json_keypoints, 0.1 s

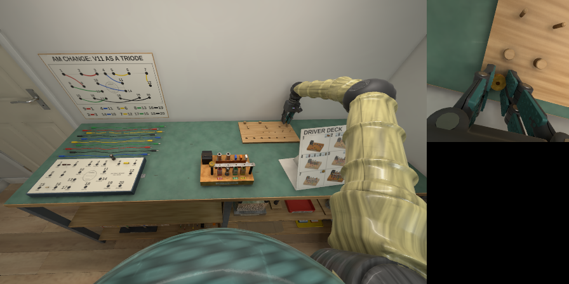R 882 -690 36, -1 0 -100, 17 99 0, 21. Base. Camera 130 -17 680, 69 -13 -71, -19 -98 0
{"arm": {"points": [882.8, -689.9, 156.4, 878.2, -710.4, 36.5, 885.0, -670.2, 36.3]}, "base": [0.0, 0.0, 0.000]}

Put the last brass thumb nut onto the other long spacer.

{"arm": {"points": [882.2, -689.5, 161.3, 879.5, -699.9, 41.4, 882.9, -680.0, 41.2]}, "base": [0.1, 0.1, 0.000]}
